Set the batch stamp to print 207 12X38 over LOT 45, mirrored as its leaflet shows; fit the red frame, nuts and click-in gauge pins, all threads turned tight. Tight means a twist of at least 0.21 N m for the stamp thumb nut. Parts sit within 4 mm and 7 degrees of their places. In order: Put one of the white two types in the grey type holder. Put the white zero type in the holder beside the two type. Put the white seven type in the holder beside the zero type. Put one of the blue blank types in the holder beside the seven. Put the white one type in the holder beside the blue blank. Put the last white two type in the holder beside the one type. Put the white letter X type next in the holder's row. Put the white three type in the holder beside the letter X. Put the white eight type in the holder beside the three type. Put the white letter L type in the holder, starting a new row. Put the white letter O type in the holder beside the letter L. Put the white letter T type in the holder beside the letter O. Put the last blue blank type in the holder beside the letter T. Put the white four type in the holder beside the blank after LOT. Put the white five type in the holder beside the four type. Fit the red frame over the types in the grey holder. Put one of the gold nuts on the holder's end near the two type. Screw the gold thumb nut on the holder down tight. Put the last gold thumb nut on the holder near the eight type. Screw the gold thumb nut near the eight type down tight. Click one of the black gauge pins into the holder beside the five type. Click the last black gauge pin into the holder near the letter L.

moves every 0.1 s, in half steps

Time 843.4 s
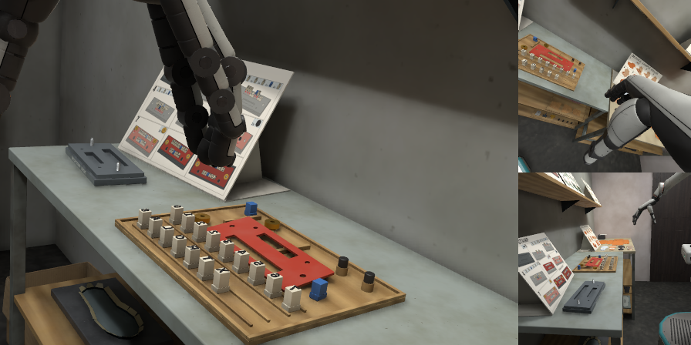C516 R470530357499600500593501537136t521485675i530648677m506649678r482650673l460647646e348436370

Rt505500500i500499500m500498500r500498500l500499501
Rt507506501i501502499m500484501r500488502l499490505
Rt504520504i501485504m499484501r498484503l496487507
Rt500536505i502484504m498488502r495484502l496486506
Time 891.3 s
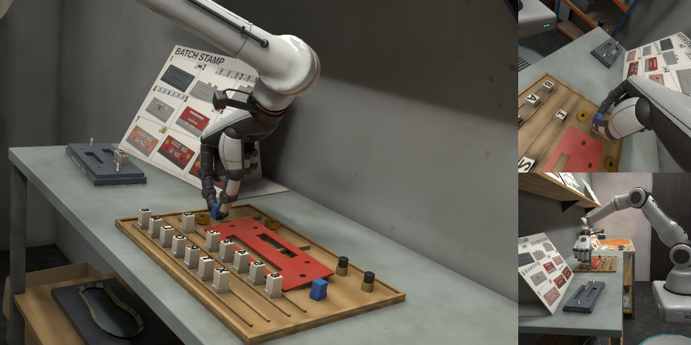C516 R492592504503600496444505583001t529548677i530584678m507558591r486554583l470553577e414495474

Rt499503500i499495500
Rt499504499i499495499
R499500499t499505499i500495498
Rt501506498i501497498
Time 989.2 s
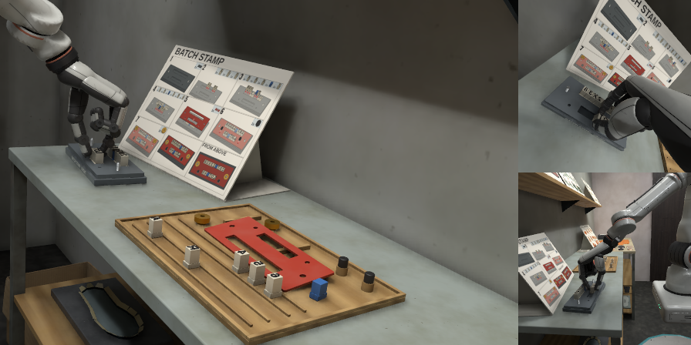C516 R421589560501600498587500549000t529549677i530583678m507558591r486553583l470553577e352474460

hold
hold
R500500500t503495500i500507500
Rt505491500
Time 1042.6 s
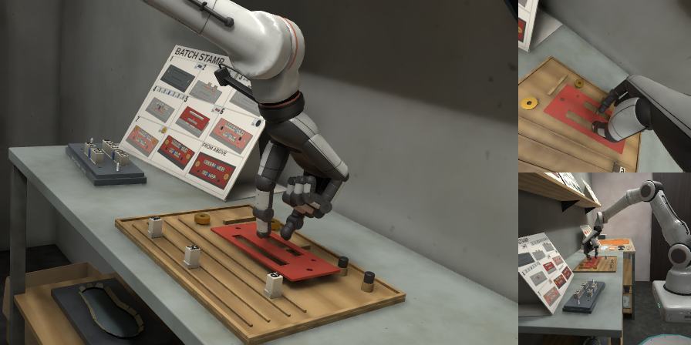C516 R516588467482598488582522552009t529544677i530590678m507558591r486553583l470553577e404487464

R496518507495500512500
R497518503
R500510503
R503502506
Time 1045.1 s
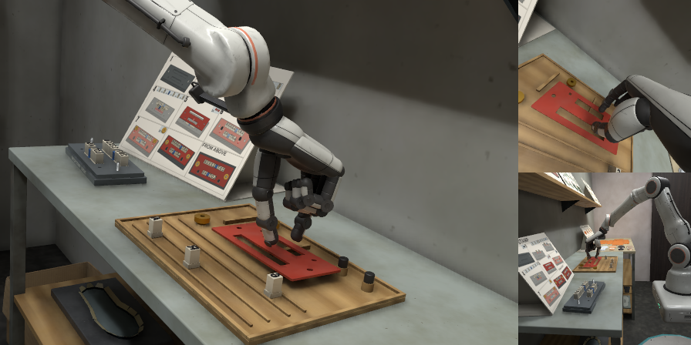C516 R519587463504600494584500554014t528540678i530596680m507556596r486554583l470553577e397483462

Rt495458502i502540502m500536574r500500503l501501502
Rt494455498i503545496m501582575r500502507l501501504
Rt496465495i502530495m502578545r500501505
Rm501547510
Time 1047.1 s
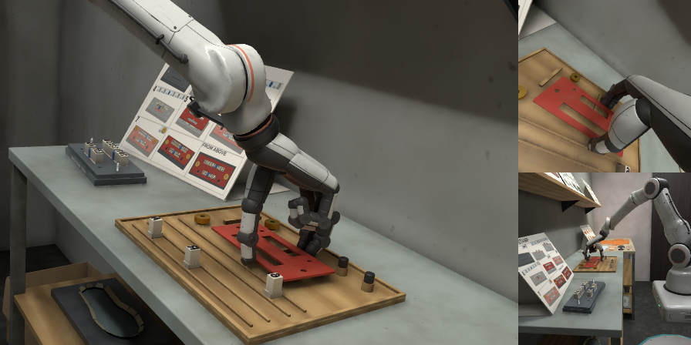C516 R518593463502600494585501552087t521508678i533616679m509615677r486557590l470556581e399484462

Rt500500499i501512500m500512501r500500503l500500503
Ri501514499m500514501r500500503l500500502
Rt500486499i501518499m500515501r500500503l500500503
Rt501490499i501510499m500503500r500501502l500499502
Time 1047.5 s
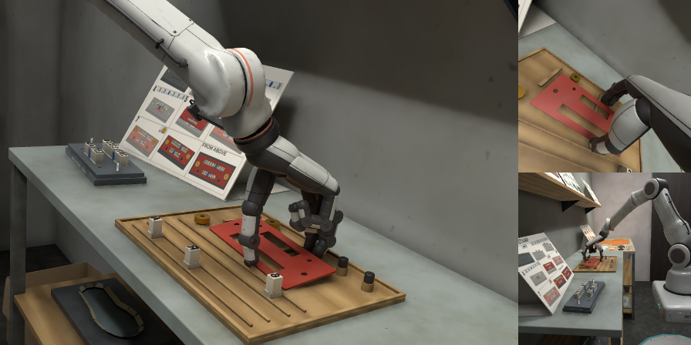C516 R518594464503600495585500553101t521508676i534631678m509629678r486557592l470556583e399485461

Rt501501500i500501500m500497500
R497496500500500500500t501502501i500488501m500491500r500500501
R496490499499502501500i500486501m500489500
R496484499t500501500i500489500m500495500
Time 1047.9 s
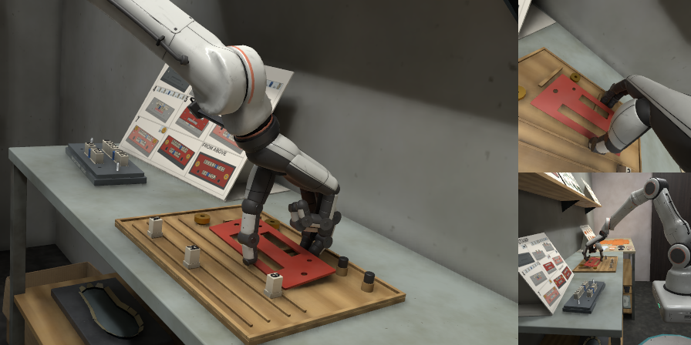C516 R518593463502600494585501552090t522509677i534620678m509619678r486557594l469555585e399484462

R497478500500500500500t500498500m500496500
R500476500t500504500m500497500
R500476500t501520499i499492500m500489498r500501497l501501497
R497478500t500503500i500499500m500500499r499500500l501500500
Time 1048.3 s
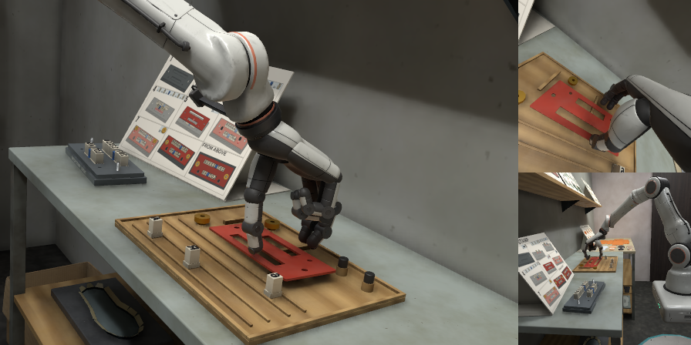C516 R518589463502600494585501552071t522520677i533614678m509612677r486557592l470556583e397484462

R497482500t499500500m500502500r500500501
R497490500t499495500i500504500m500505501
hold
hold
hold
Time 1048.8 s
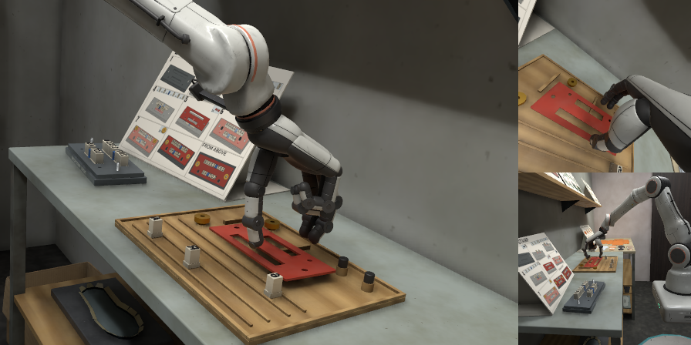C516 R518587463502600494585501552080t521516677i534617678m509617678r486557594l470555585e396483462

R490494502497500506500t500496500i500505500m500505500
R482492502493498510500t500490500i500510500m500511500
R476490503491498513500m500509500
R475492501491500513500
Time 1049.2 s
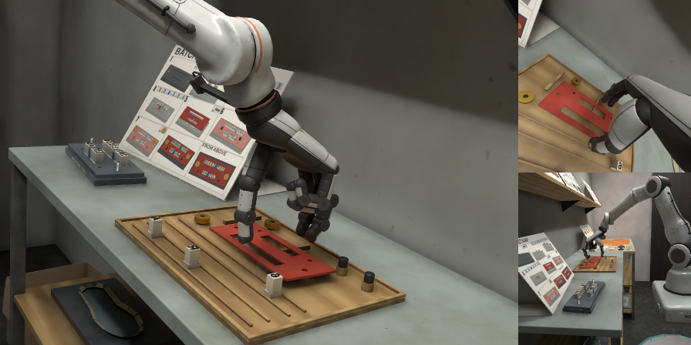C516 R514586463496599490585508553097t521507677i534626678m509626678r486557594l470555585e396483463

R475492501492500515500
R475492504491498516500
R476494503489498515500
R477498501491498513500
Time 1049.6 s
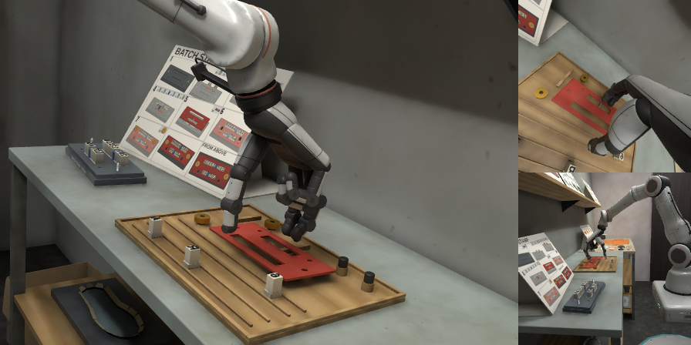C516 R509585464487598485583519552100t521506677i534627678m509627678r486557594l470555585e395482464

R483508501495500509500
R493520502497500506500
R497520500
R500512500
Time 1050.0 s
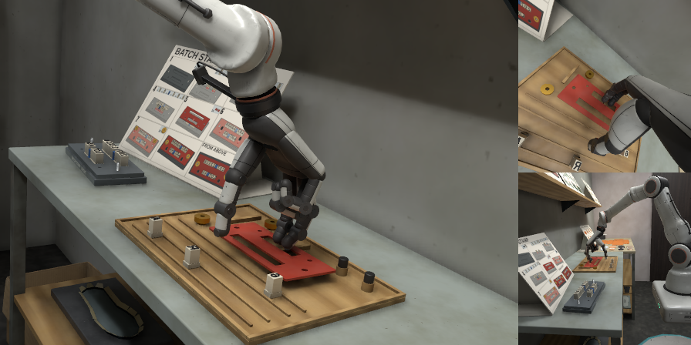C516 R507588463481596481581526552100t521506677i534627678m509627678r486557594l470555585e397483465

R502504504
R507502507
R509500508m500501500
R507500507
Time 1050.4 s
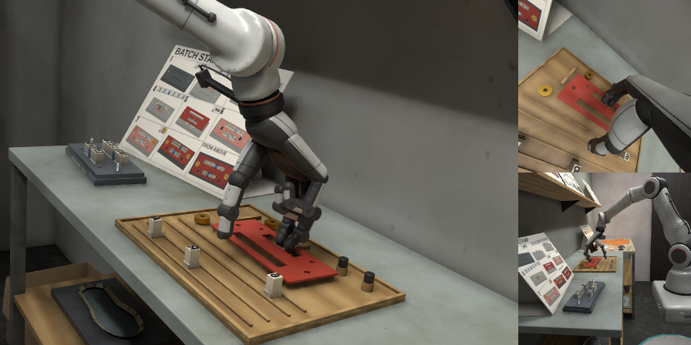C516 R508589464481596481581526552099t521506677i533626678m509626678r486557594l470555585e398484465

R504500504
R501498501i500502500m500502500
R497494500
R496488499
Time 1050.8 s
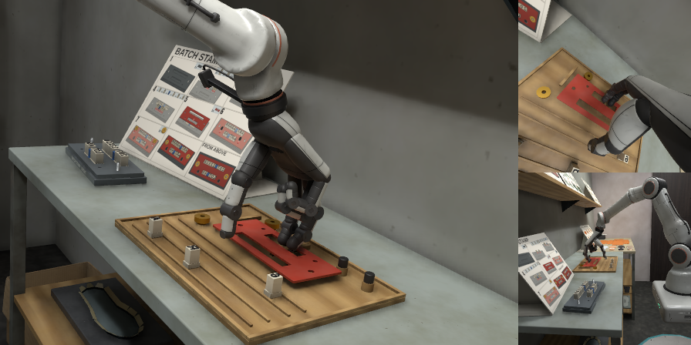C516 R509588465481596481581526552100t521505677i533627678m509627678r486557594l470555585e399484465

R496480499
R500476500501500499500
R511484497505500491500m500499500
R522498493509498484500i500499500
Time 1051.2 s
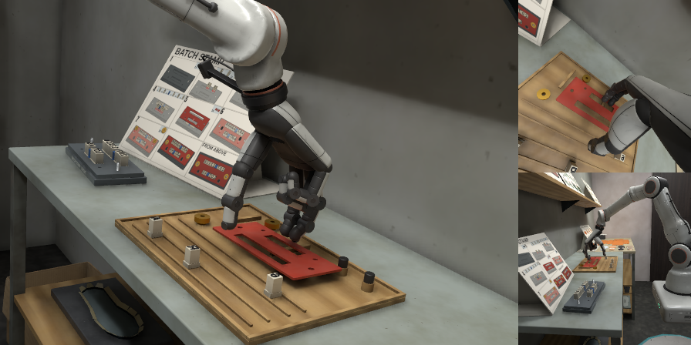C516 R510585465484597483582523552101t521505677i533628678m509628678r486557594l470555585e397483465

R528508490513498479500
R531510490516498477500
R528508490514500478500
R522506493510500482500
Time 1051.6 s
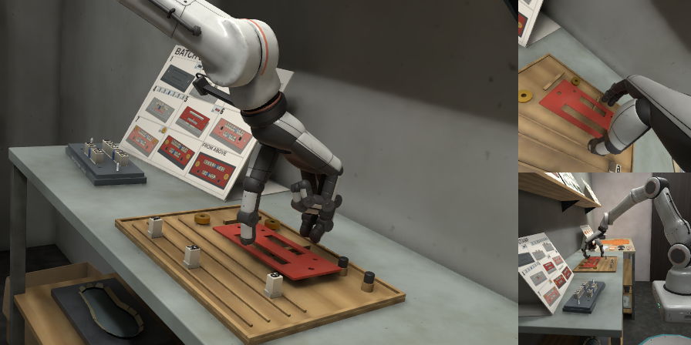C516 R517587464499600492583505555100t521505677i533627678m509627678r486557594l470555585e398484462

R512504495507500490500
hold
R497498500500500497500
hold
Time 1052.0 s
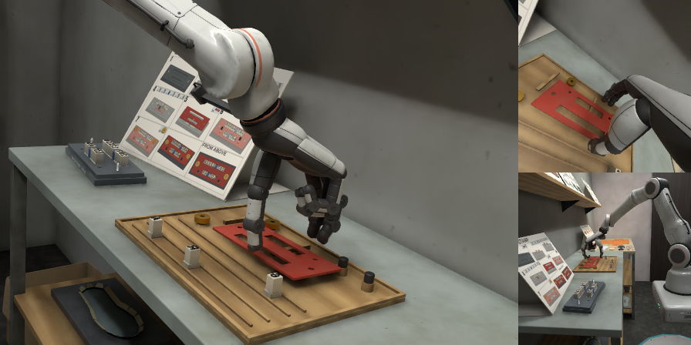C516 R519588463504600495583500555100t521505677i533627678m509627678r486557594l470555585e398484461

R499498501
R499500501
R497510500500502500500
R496522502500504500500
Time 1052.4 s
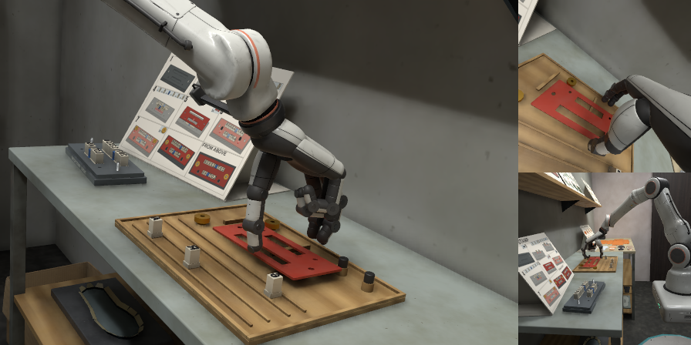C516 R519588463504600495584499555100t521505677i533627678m509627678r486557594l470555585e398484461

R496524502
R497520500
R497518500
R497518500
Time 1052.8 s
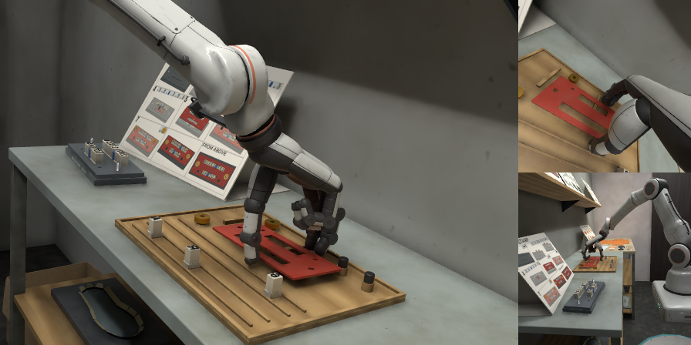C516 R519594463504600495584500554100t521505677i533627678m509627678r486557594l470555585e399485461

R499510501
hold
Rt500501500i500501500
hold
Rt500503500i500498500m500497500
Rt500509500i500492500m500492500
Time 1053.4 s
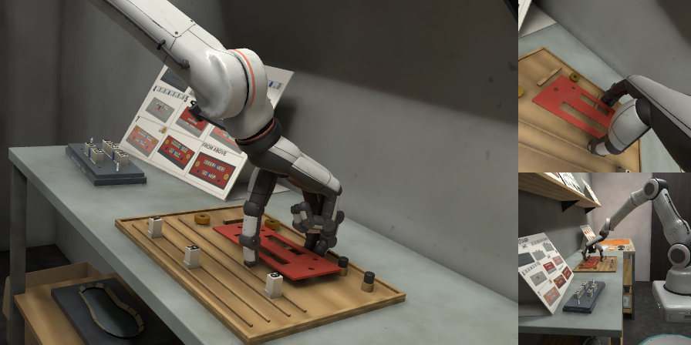C516 R519594463504600495585500553100t521505676i533626678m509625678r486557594l470555585e400485461

Rt500513500i500488500m500488500
Rm500495500
Rt501505500i500499500m500499500
Rt501515500i500497500m500495499r500500496l500501497
Rt502526499i499491500m500489498l501500496
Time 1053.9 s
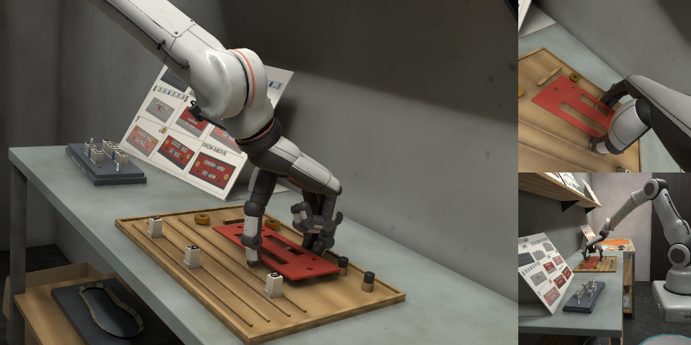C516 R519594463504600495585499553089t521510676i534620678m509620678r486557593l470555584e400485461

Rt502528498i499489500m500487498r500500496l501501496
Rt502530497i499486499m499484497r500500496l501501496
Ri499486499r500500496
Rr500501496l500501497
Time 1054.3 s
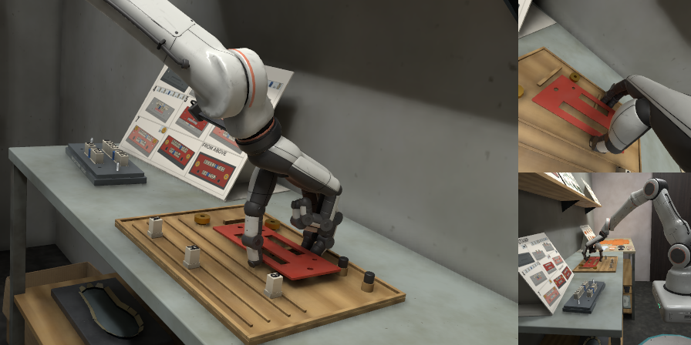C516 R519594463504600495584500554086t521512677i533619678m509619678r486557587l470556578e400485461

Rr500501496l500501497
hold
R497504500r499501496l500501497
R496496499
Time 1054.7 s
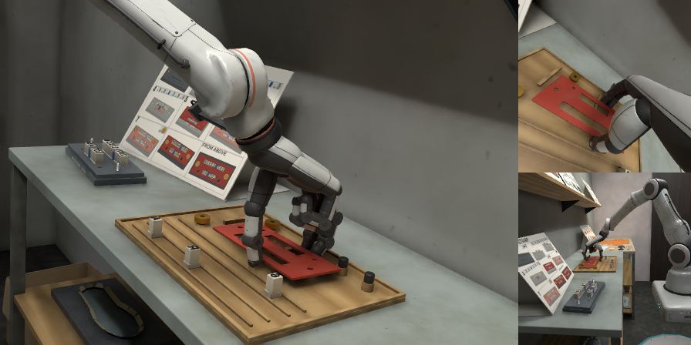C516 R519594463504600495584500554086t521512677i533619678m509619678r486558583l470558575e400485461

R496486499
R496474499r500502498l500501498
R497464497
R497460497
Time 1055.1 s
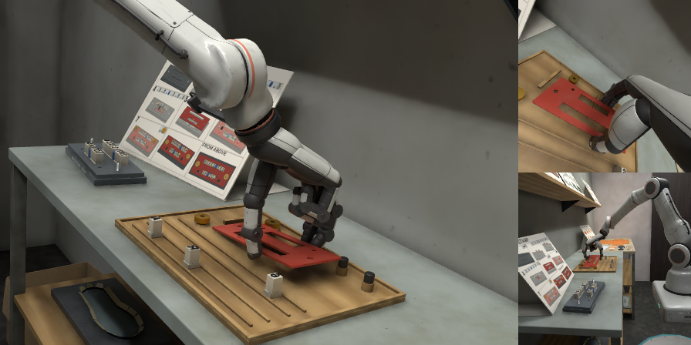C516 R518590463504600495584500554086t521512677i533619678m509619677r486560580l469559572e397484461

R497460500
R497474500
hold
hold
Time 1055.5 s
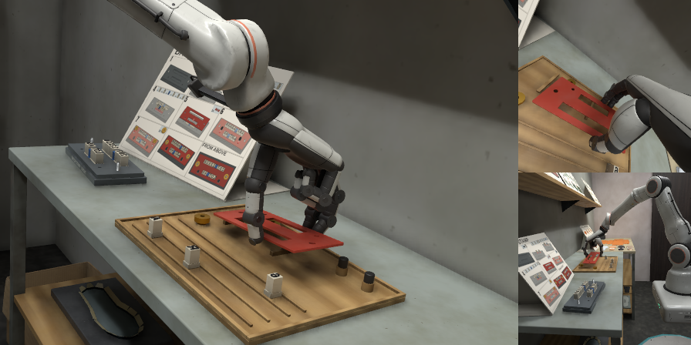C516 R518585463504600495584499554086t521512677i533619678m509619678r486560580l469559572e396483462

hold
R496472504500502500500
R491448510501508499500
R473446527503522500500t500529497m500484498r499501499
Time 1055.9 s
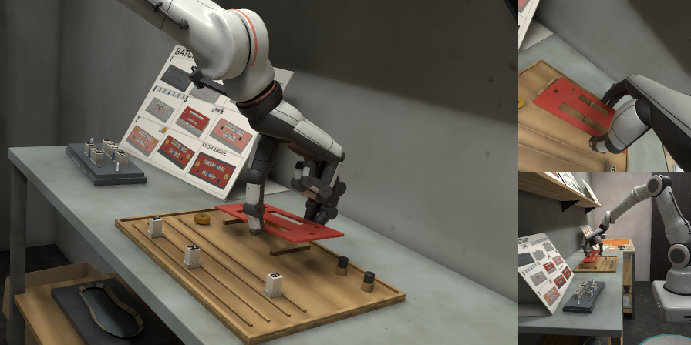C516 R518582463504600495585499552086t521512677i533619678m509619677r486560580l469559572e393481463

R457468542501536501500
R454482548501538501500
R458488546501536501500
R461494540501534501500
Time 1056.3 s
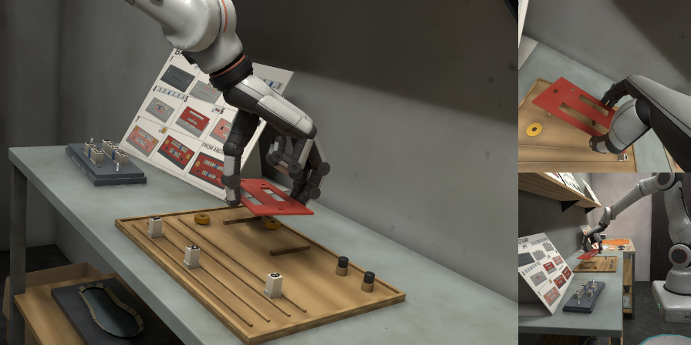C516 R509575473502600496597499526086t520512677i533619678m509619678r485561579l469559572e379477468

R464494537500532500500
R464494537500530500500
R465494539501530501500
R465494539501530501500
